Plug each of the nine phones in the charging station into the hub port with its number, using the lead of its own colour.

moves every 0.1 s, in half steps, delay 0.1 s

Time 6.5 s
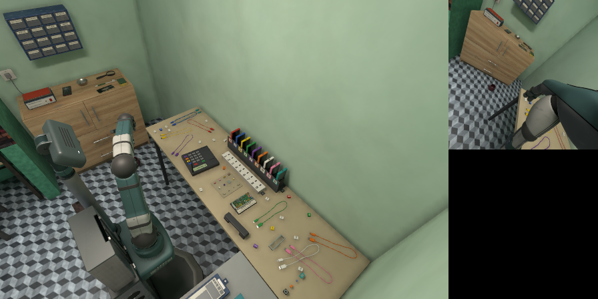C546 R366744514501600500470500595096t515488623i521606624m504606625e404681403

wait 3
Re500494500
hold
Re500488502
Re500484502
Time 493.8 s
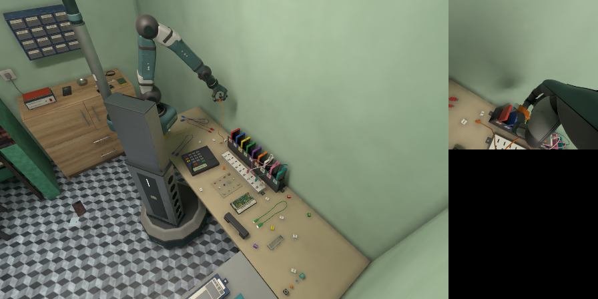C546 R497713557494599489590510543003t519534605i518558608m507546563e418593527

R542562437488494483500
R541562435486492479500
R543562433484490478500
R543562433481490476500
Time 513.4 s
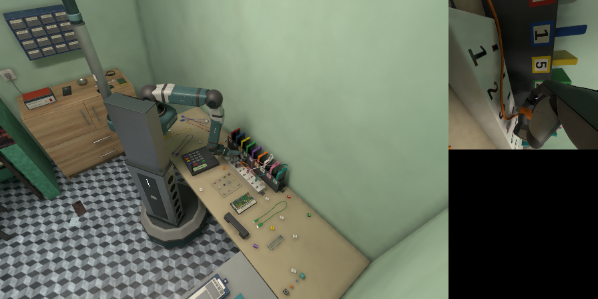C546 R533798503548571448584481551003t516534606i518559608m507546562e489675512

R499474490521514508500
R499480488532522515500
R499492488540528520500
R499496488542532522500
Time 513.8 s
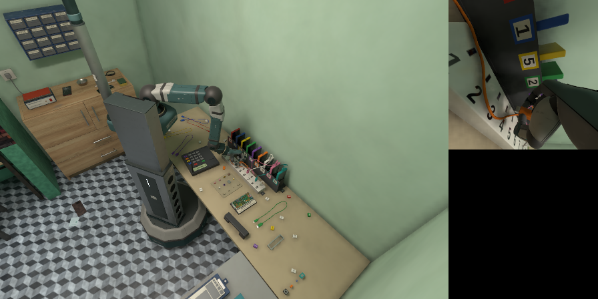C546 R533794502539580455589479540003t516534606i518559608m507546562e488668511

R499498488542536520500t500505497m500500501
R499498490542538520500t500506496i502490495
R499498490540538520500t500505497i502491496
R499498490538540520500
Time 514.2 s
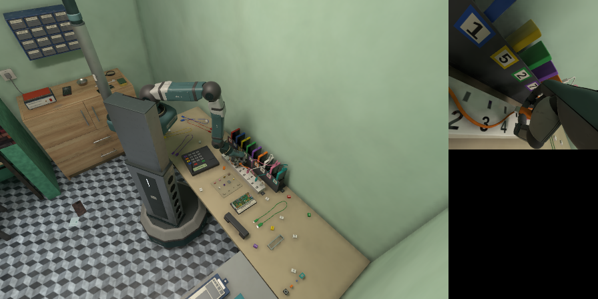C546 R532795500517596477598485509003t516534606i518559608m507546562e487660508

R499498490536542516500
R499500494534542502500
R500506496533544488500
R500508498532542481500t500506496i501491495
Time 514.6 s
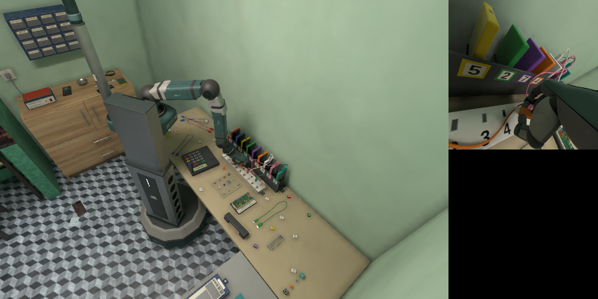C546 R531794499504600502597496476003t515534606i519559608m507546563e485656505

R500506500532540477500
R498508502532540475500t500506497
R500508502534538474500t500506496
R500508502534536474500i502490495
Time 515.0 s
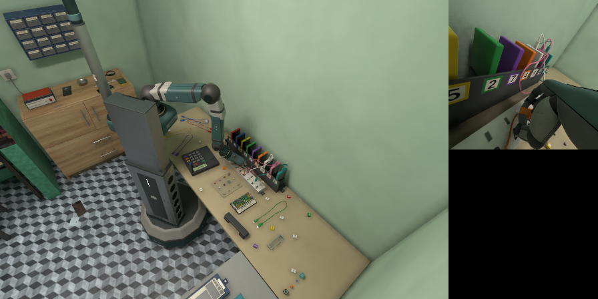C546 R532796500524595521583491445003t515534606i518559608m507546563e486662503

R500508500535534472500t501505497i502491496
R500508500535532474500t500507496i502490495
R500508502534530476500t501506496
R500506502528522479500t501505497i501491496
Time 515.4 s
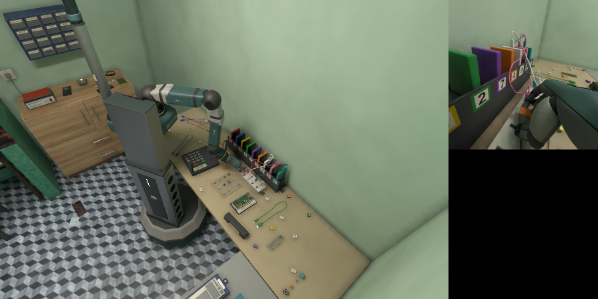C546 R533797501552578536562495422003t514534606i519559608m507546563e487673503

R500504502520516484500
R500502500511508491500
R500502500504504498500i502491495
hold
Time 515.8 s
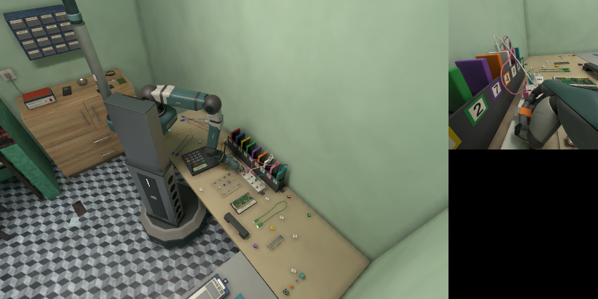C546 R533797502563567540554500416003t514534606i518559608m507546563e488677503

R500500500500500500500
R498500502
R490500519500496500500
R480502536500492500500
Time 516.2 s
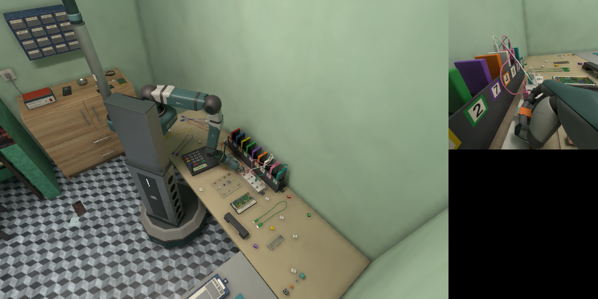C546 R533798502563567540553500415003t514534606i519559608m507546563e488677503

R477502547500490500500
R477504547500490500500
R480508540500492500500
R485512530500494500500
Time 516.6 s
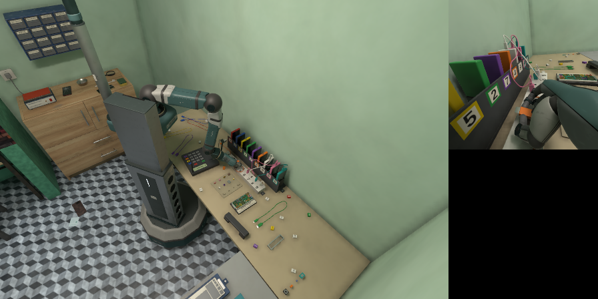C546 R529798511560567544559500419003t514534606i519559608m507546563e489678508

R494516517500496500500
R499516506
R498510502
Rt504508497i501489495
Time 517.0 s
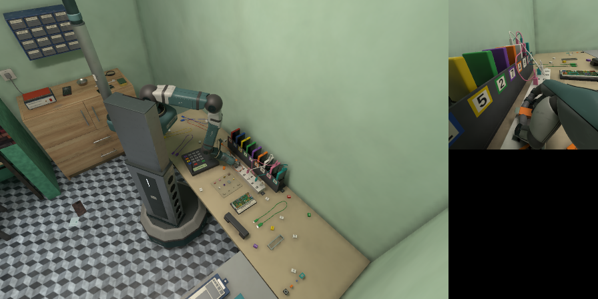C546 R527801515559567545561500421003t514534606i519559608m507546563e489681511

Rt504510496i502488494
Rt504511494i502486492
Rt503514493i503484491
Ri500484490
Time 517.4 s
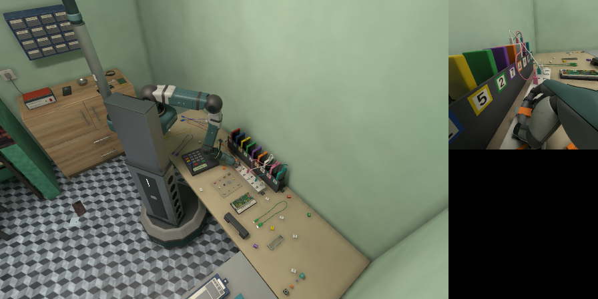C546 R527801515559567545561500421004t517534606i522559609m506546563e489681511

Rt502510495i498488493m500499502
Rt502502498i500498497m500499506
Rt501496501i499505499m500498508
R502502500t501495502i497506499m500500507
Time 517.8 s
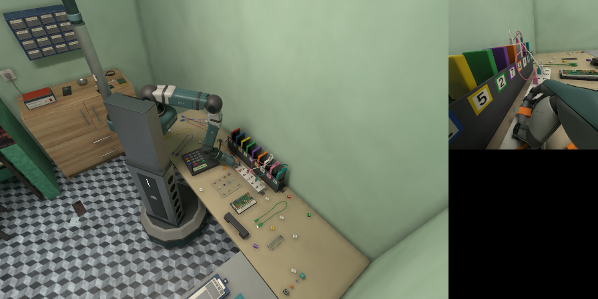C546 R526801515559567545561500421003t517534606i520559609m506544565e489681511

Rt501494502i498505499m500500506
Rt500497500i499503500m500501508
R502502502t500500499i500501500m499501508
Ri500499500m499502508
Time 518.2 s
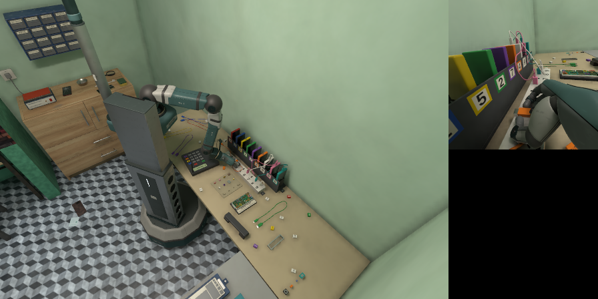C546 R526801515559567545561500421011t518528607i517566608m507542573e489681511

Ri500499500
hold
R500504500
R498504498i500498500
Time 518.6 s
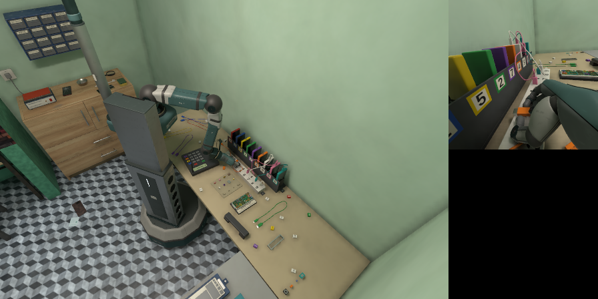C546 R526801515559567545561500421010t518529607i517566608m506543576e489681510

hold
Rm501502502
R498504502i500498499
Rm501502501
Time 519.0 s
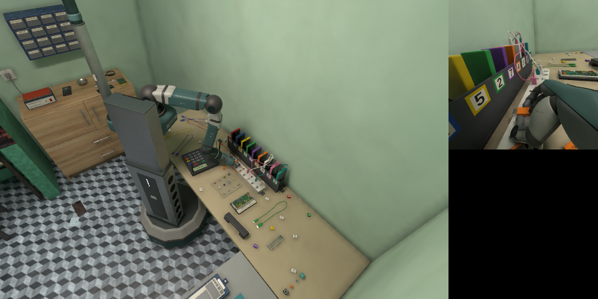C546 R526801514559567545561499421010t518529607i517566608m506543577e489681510

Ri500498499
R498504500500500502500m500501500
R500504500491494511500m500501500
R502504500482486520500i501497499m500501500
R502502500477480527500m500501500
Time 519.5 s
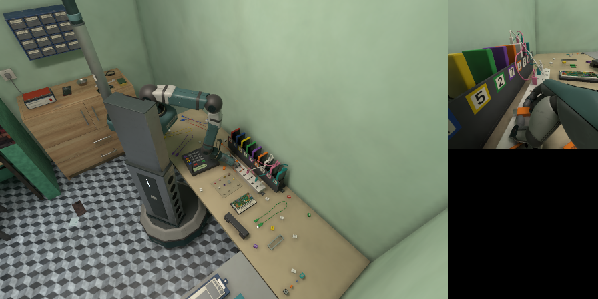C546 R526801514556571544563499422010t518529607i517565608m507544575e489680510

R504502500477478529500i500498499m499500500
R504500500480480524500i500499499
R504500500484482520500t498500500
Rt498500500i500502501m500499500
